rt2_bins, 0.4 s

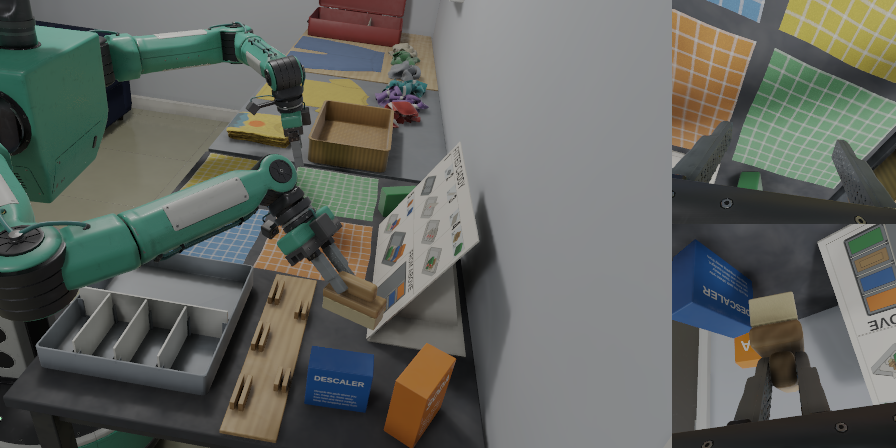R 748 -362 973, 67 -34 -66, 46 89 0, 22. L 620 172 949, 22 5 -97, -13 99 2, 92. Base. Camera 703 -1055 1523, 2 84 -53, 99 4 11

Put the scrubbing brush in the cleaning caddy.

0 67 133 129 129 128 99 219 172 126 124 130 110 136 53 128 128 128
